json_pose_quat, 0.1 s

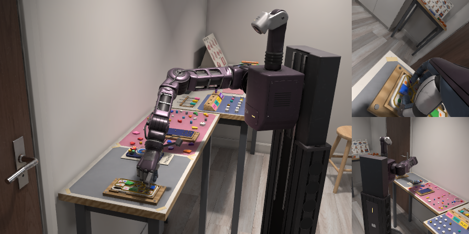R 538 163 858, 0 0 -100, 54 84 0, 17, tips 14 18 91, 14 60 92, 6 36 62, -8 34 55, -18 33 50. Base. Camera 741 1242 1500, -24 -91 -34, -97 24 3
{"arm": {"position": [0.538, 0.163, 0.858], "rotation": [0.002, -0.280, -0.960, 0.001], "gripper": 0.017, "thumb": [0.014, 0.018, 0.091], "index": [0.014, 0.060, 0.092], "middle": [0.006, 0.036, 0.062], "ring": [-0.008, 0.034, 0.055], "little": [-0.018, 0.033, 0.050]}, "base": [0.000, 0.000, 0.000]}

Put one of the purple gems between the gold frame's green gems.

{"arm": {"position": [0.529, 0.140, 0.877], "rotation": [0.003, -0.242, -0.970, 0.001], "gripper": 0.020, "thumb": [0.014, 0.017, 0.091], "index": [0.014, 0.062, 0.092], "little": [-0.018, 0.033, 0.049]}}
